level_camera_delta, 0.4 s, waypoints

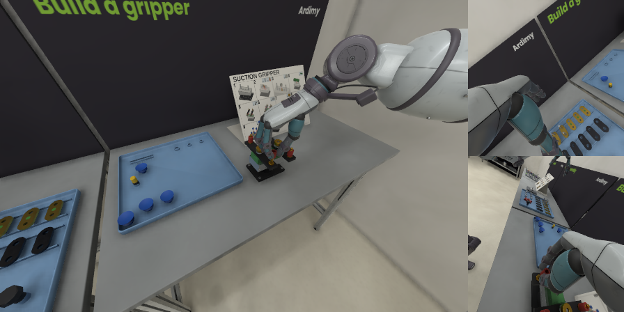R 118 291 349, -2 100 -2, -100 -2 -2, 8, tips 22 43 153, 34 70 155, 9 72 154. L -619 88 113, 0 100 0, 26 0 -97, 119, tips 21 14 152, 30 -130 154, 6 -130 154. Base. Head -15 42. Camera 445, 0 67 75, 100 0 0

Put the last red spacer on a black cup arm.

R500510500500500500492t500507498i499496499m500497499 L500500500500500500500 B500500500 E501500
